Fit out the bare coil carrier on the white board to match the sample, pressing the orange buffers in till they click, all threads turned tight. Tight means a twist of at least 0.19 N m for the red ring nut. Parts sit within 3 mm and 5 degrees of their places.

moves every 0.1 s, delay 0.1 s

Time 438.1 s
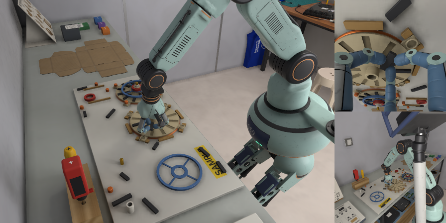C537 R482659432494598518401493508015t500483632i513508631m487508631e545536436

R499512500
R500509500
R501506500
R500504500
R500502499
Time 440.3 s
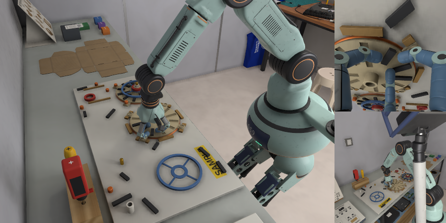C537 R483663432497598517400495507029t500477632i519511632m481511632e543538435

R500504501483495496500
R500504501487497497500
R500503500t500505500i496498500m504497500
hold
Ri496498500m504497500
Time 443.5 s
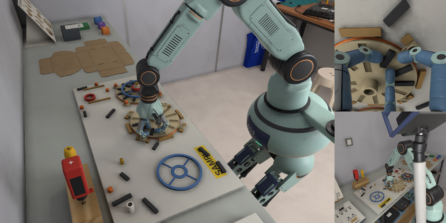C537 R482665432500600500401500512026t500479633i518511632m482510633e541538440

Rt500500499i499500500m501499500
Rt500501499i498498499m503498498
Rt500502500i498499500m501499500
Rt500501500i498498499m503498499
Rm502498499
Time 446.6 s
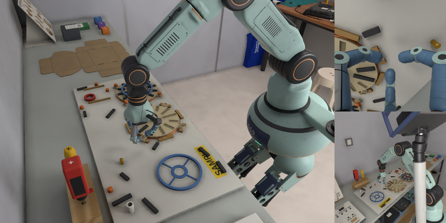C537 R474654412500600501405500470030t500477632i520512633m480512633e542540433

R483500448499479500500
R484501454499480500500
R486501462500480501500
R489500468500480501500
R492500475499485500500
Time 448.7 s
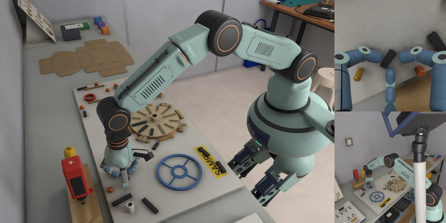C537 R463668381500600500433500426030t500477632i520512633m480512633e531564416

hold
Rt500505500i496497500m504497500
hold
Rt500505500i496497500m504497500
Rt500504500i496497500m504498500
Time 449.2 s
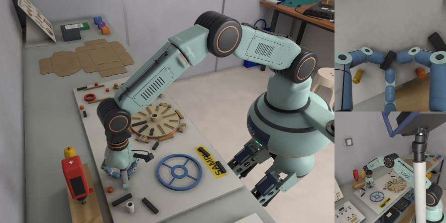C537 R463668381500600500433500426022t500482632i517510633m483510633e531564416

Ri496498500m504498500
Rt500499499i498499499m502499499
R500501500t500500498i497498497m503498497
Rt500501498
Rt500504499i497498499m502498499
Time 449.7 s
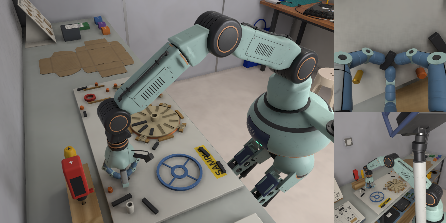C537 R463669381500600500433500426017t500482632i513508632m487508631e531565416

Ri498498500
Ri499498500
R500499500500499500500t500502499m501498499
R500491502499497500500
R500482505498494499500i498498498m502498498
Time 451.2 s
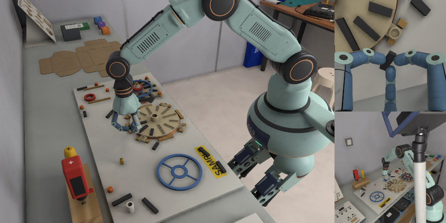C537 R466657429509599492467495406015t500483632i512508631m487508631e533548440

R502501546499488497500
R501502538499489497500
R500505527499492498500
R500507519500494499500
R501505509
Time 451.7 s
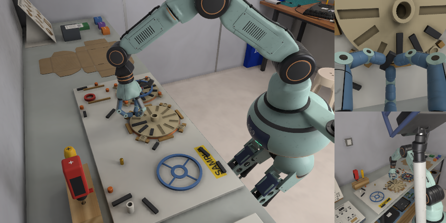C537 R467658450515598491485493401015t500483632i512508631m487508631e531550451

hold
R500500500
hold
R500501500
R500506500501500499500
R499511500
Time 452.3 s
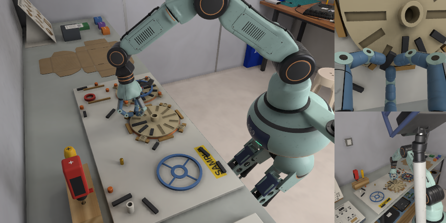C537 R467660452516598492487494401015t500483632i512508631m487508631e529551452

R499511500
R500508500
R500506500500499500500t500503498i499497499m501498499
R500505500
R499503501500500500500
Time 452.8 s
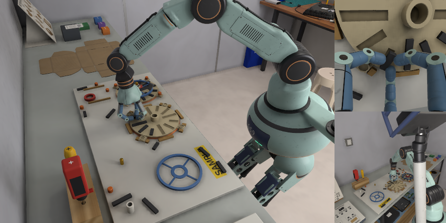C537 R467664452517598493488494401015t500483632i512508631m487508631e528553452

R499501502t500502499i499498500m501498500
R499500501t500501500i500499500m500499500
Rt500499500i501501500m499500500
Rt500497500i503502500m497502500
Rt500497500
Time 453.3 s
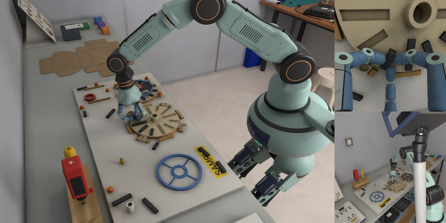C537 R466665452516598492488494401016t500482632i513508632m487508632e527554452

Ri502501500
Ri502501500m498501500
Ri502501500m498500500
Rt500498500i504501500m496501500
R500497500m497501501
R500494500
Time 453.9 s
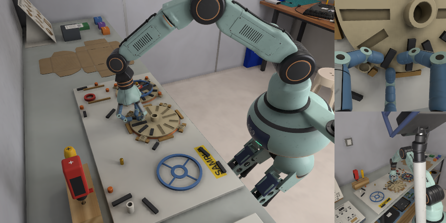C537 R466665452516598492488494401026t500478632i518511632m482511632e528554452

R500495500m499501501
hold
hold
R501492496500503500500t500499500i501501500m499500500
R502484491500506501500
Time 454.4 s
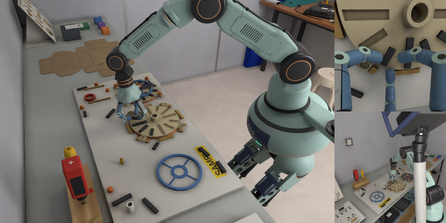C537 R466663452516598492487494401028t500478632i519511632m481511633e528553452

R504481480501508502500
R507482468501509502500
R509487455501510502500
R511493447502510502500
R511497441502510502500
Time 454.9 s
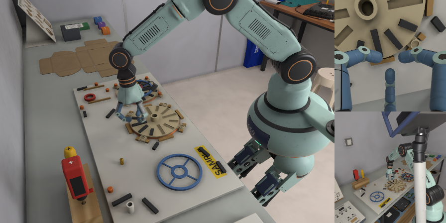C537 R470654432511599493470496405030t500477632i520512632m480511633e535544443

R512499439501510502500
R512500440501510502500
R512499439501510502500
R512499440501510502500
R512500440501510502500
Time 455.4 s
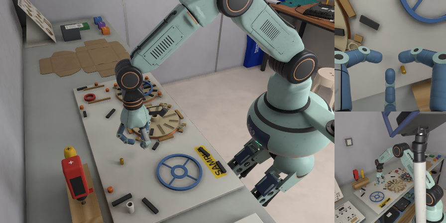C537 R476654399505600495452498412030t500477632i520512632m480511633e540543428

R512500440501511501500
R512500441502511501500
R511500443502510502500
R510500448501510502500
R509501456501510501500
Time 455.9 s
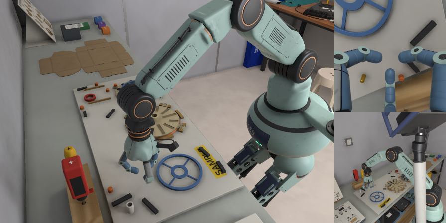C537 R481654368502600498436499423030t500477632i520512632m480511633e543549413

R507501464502510501500
R505500472501508501500
R504500480501505501500
R502500490
R501500497
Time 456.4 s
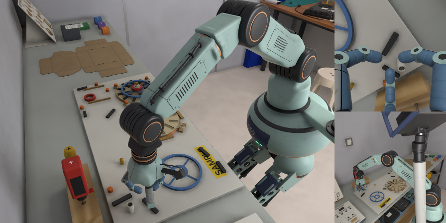C537 R484654355500600501427500432030t500477632i520512632m480511633e543554406

hold
hold
R500507500
R500515500500499500500
R500521500
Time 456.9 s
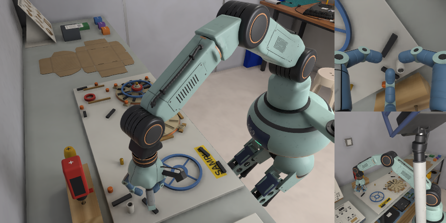C537 R484656354500600501427500431030t500477632i520512632m480511633e543555405

R500522500499499500500
R500520500
R500516500
R500513500
R500508500
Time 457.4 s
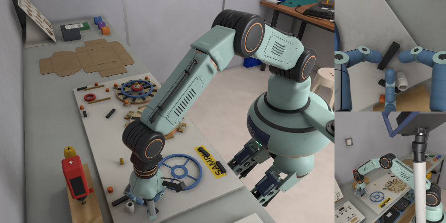C537 R484667354500600500428500431030t500477632i520512632m480511633e541560403

R500505500
R500503500
hold
Rt500505500i496498500m504498500
hold
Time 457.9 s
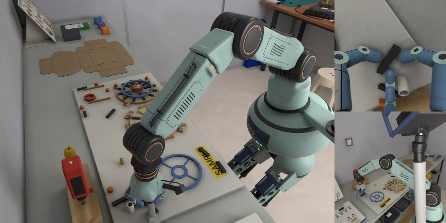C537 R484668354500600500428500431030t500477632i520512632m480511632e541561403

Rm504498500
Rt500503500i496498500m504498500
Rt500503500i496498500m504498500
Rt500503500i496498500
Rt500500499i499499499m501499498
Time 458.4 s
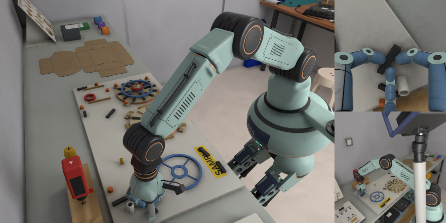C537 R484668354500600500428500431018t500483633i514509632m486509633e541561403

Rt500501498i499498498m503498497
hold
Rt500503499i498498499m503497499
Rm502498500
hold
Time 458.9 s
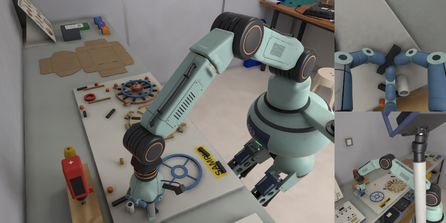C537 R484668354500600500428500431015t500483632i513508631m488508631e541561403

hold
R501492502500501500500m501498499
R501483505501503501500
R501477516501505502500
R502477528501505502500
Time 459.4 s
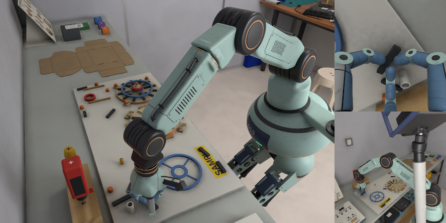C537 R484664356499600500426499433015t500483632i513508632m488508632e542558404

R503483542501505501500
R504489553501506501500
R504495558501506502500
R504498559501506502500
R504500560501506501500
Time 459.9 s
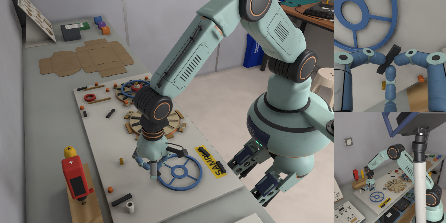C537 R486657382495600501419497441015t500483632i513508632m488508632e546542417

R504500560502506501500t500503498i499498499m500497499
R504500560502505501500
R504499560502505502500
R504500558502506502500
R504500551502506501500
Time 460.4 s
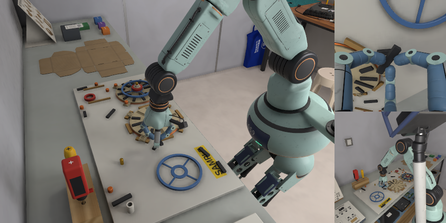C537 R489657415492600504414495450015t500483632i513508632m487507632e550533432

R503500544502506501500
R502501536502506502500
R502504527502504501500
R501506517501503500500
R500505508
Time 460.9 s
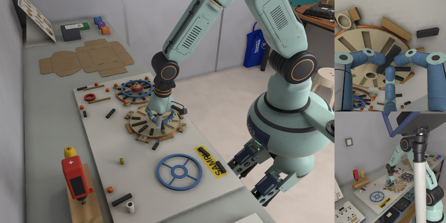C537 R491658435491599507409494458015t500483632i513508632m487507632e552529440

R500502503
R500500500501500501500i500497499
hold
hold
R500506500499498502500
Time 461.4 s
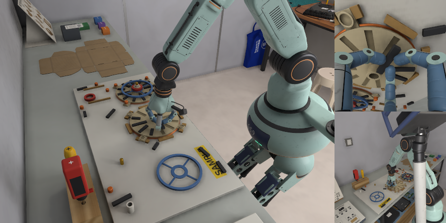C537 R491659436490599508409494459015t500483632i513508632m487507632e551530440

R500511499499496504500
R500511499499497503500
R500509499
R500506500
R500504500
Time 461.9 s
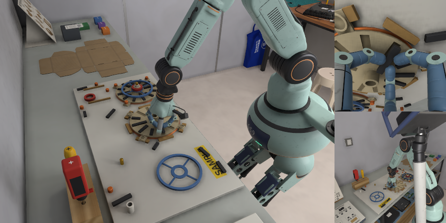C537 R491664436486599506411490455015t500483632i513508632m487507632e549531440

R501503500
R501502499t500502499i500498500
R501501499t500501500i500499500m500499500
Rt500499500i501501500m499501500
Rt500497500i503502500m497502500
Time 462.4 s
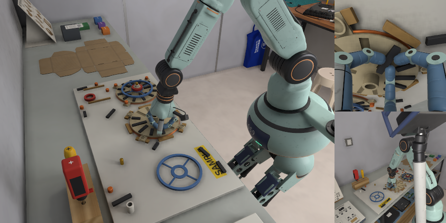C537 R491665435486599506411490455016t500482633i513508632m487507632e549532440

Rt500497500
Ri503501500
Rm497501500
Rm498501500
Rt500498500i502501500m497502500
R500497500i503501500m497502500
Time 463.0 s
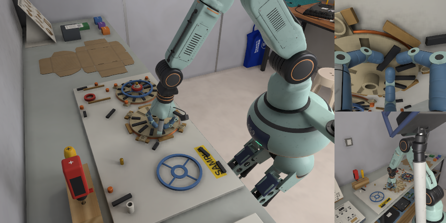C537 R491665435486599506411490456023t500480632i517510632m483510632e549532440

R500494500
R500495500
hold
hold
hold
R504491498500499499500t500499500i501501500
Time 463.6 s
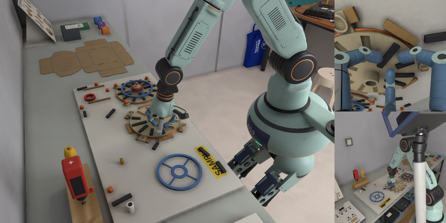C537 R491663435486599506411490456028t500478632i519511632m480511632e550531440

R509483494499498498500
R518481487499497497500
R527483480499497497500
R536488472499496496500
R544493467498496496500
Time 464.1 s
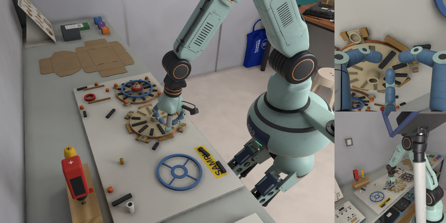C537 R500655428490599504413493452030t500477632i520511632m480511632e558525440

R546497466498496496500
R544500468499496495500
R538501472499496495500
R530500477498496496500
R524500482498497496500
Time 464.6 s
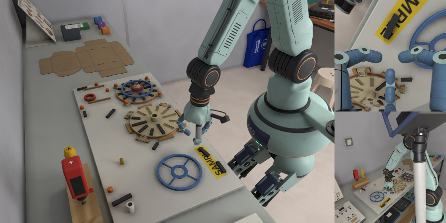C537 R523654411497600501416498445030t500477632i520511632m480511632e568521436

R517500488499498497500
R509500493
hold
hold
hold
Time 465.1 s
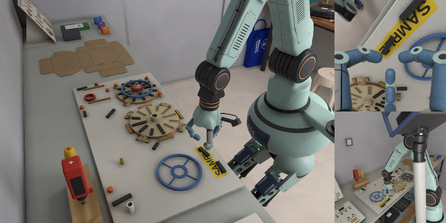C537 R529654407500600500418500443030t500477632i520511632m480511632e570520435

R499508500
R500515501500499500500
R500520501
R500521500500499500500
R500520500
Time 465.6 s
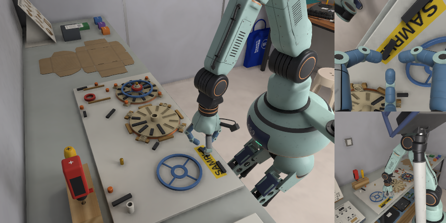C537 R529661407500600500418500442030t500477632i520511632m480511632e566522432

R500517500
R500512500
R501508500
R500505500
R500503500
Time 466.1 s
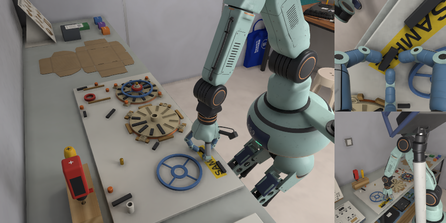C537 R529668407500600500419500442030t500477632i520511632m480511632e560526429

hold
hold
Rt500505500i495498500m504498500
Ri492495500
Ri496498500m504498500
Rt500503500i496498500m504497500
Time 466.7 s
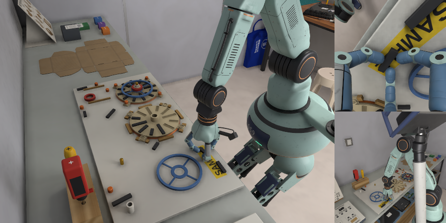C537 R529668407500600500419500442020t500481632i515509632m484510632e560527428

Rt500503500i497498500m504497500
Rt500499500i499500500m501499500
R500501500t500500498i498499498m502499498
Rt500501499i498498498
Rt500503499i497498498m503498498
hold
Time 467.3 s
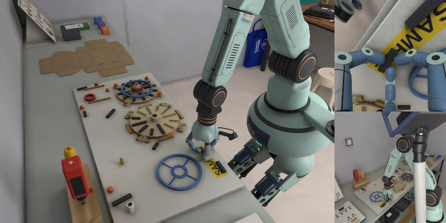C537 R529668407500600500419500442016t500482632i513508631m487508631e559527428

hold
R500500500
Ri498498499
R500498500500499500500
R499491501500497501500
R496483504500496501500
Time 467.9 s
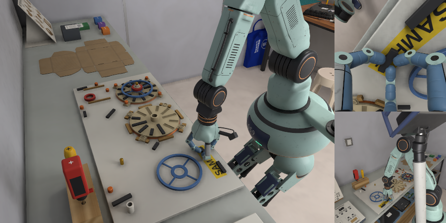C537 R529668407500600500419500441014t500483632i511508631m488508631e560527428

R489478513501494502500
R479478522502492503500
R469484532502491504500
R462490539501491504500
R461496541501492503500
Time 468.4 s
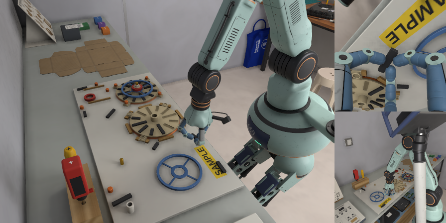C537 R520658416495600501427497432014t500483632i511508631m488508631e565522436

R462499540502492503500
R468501534502492504500
R474502528502492504500
R481504520502493504500
R487507513501496503500
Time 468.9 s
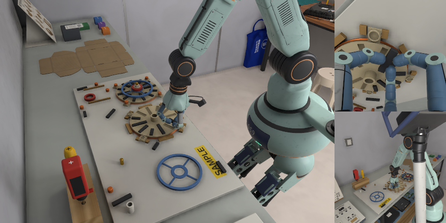C537 R502657436489599502439495421014t500483632i511508631m488508631e559524442

R494505507
R498502502
hold
hold
R500506499500500499500
